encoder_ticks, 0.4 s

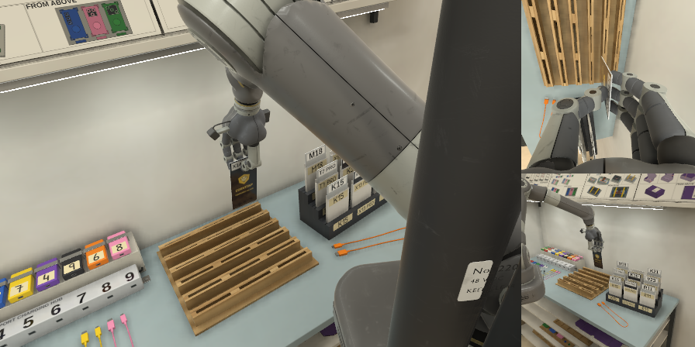R joints -82 42 -68 106 43 59 -56, 571 323 296, 26 18 -95, 83 47 31, 0, tips 0 -11 175, 30 9 178, 0 9 177, -30 8 178. Torso joints 821. Camera -204 263 735, 85 2 -53, -5 -99 -11
1113,2526,1269,3250,2532,2717,1411,0,0,-11,175,30,9,178,0,9,177,-30,8,178,821

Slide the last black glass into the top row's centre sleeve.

1178,2441,1229,3264,2481,2748,1310,0,0,9,164,30,-3,172,0,-1,173,-30,-3,172,821
